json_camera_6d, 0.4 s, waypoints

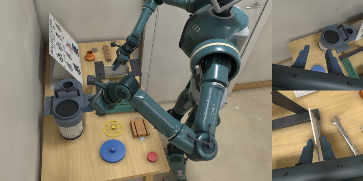R -133 -143 1517, -54 65 54, -17 -71 68, 22. L -173 51 893, -70 28 66, 37 -65 67, 40. Base. Camera 1084, 6 -69 -72
{"right": {"position": [-0.133, -0.143, 1.517], "rotation": [-0.822, -0.275, -0.499, -0.174, -0.712, 0.680], "gripper": 0.022}, "left": {"position": [-0.173, 0.051, 0.893], "rotation": [-0.617, -0.707, -0.346, 0.368, -0.648, 0.667], "gripper": 0.040}, "base": [0.000, 0.000, 0.000]}

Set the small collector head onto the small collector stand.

{"right": {"position": [-0.131, -0.144, 1.515], "rotation": [-0.822, -0.274, -0.499, -0.175, -0.712, 0.680], "gripper": 0.023}, "left": {"position": [-0.176, 0.049, 0.897], "rotation": [-0.619, -0.703, -0.351, 0.360, -0.651, 0.668], "gripper": 0.040}, "base": [0.000, 0.000, 0.000]}
